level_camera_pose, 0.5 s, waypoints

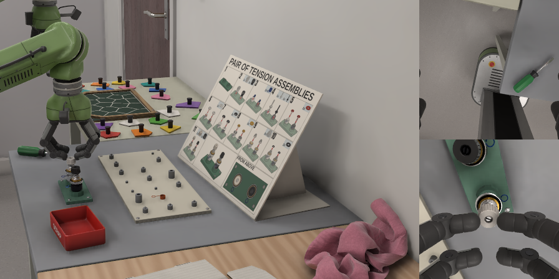R -291 523 1393, -1 100 7, -100 0 -10, 13, tips 19 -15 131, 18 15 131, -18 14 131, -18 -15 131. L -401 386 1689, -1 100 0, 48 0 -88, 126, tips 18 74 147, 18 -74 147, -18 -74 147, -18 74 147. Base. Camera 587, 1 32 95, 100 -2 0
R427631598499600507400500490013t500500500i500500500m500500500r500500500 L400596672499600500548500412126t500500500i500500500m500500500r500500500 B500500500

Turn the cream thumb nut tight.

R427631598499600507400500490014t500499500m500490500r500509500
